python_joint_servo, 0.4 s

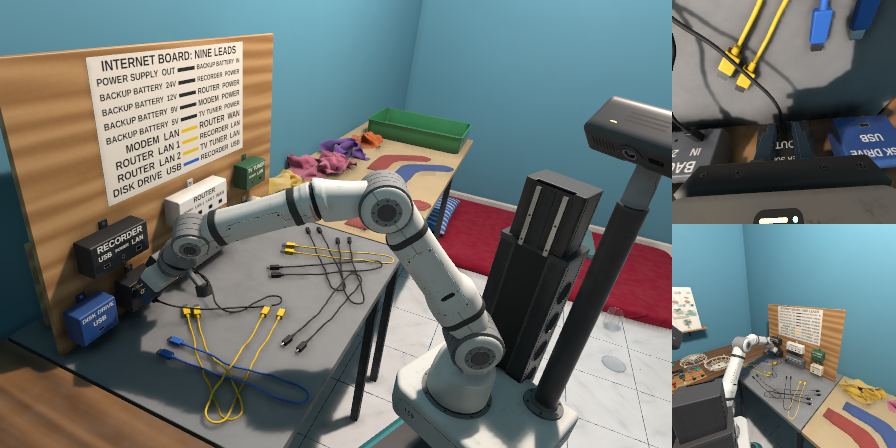R joints 39 32 80 -20 40 37, 581 -488 819, 24 -48 -85, 90 44 1, 21. Torso joints 225. Base. Camera 833 341 1457, -61 -64 -47, -76 64 10
arm.servo_j([0.685, 0.567, 1.391, -0.352, 0.693, 0.652])
arm.gripper.move(0.021)
torso.move(0.225)
base.move(0.000, 0.000, 0.000)

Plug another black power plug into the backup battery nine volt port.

arm.servo_j([0.678, 0.520, 1.429, -0.351, 0.702, 0.651])
